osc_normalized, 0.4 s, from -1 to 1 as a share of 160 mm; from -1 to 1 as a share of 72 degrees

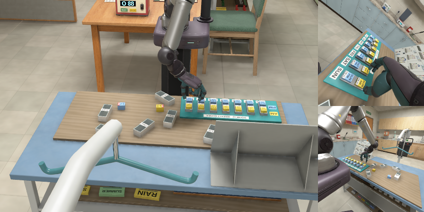R 485 114 98, -3 1 -100, 2 100 1, 52, tips 15 14 125, 24 80 125, 6 80 125, -10 39 64, -22 40 58. Base. Camera 1992 136 1037, -83 -9 -55, -11 99 0

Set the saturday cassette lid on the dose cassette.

[0.102, -0.611, -0.004, -0.005, -0.009, -0.009, -0.07, 0.000, 0.000, 0.000, 0.000, 0.000, 0.000, 0.000, 0.000, 0.000, 0.000, 0.007, 0.007, -0.001, -0.001, 0.007, 0.000, 0.000, 0.000]
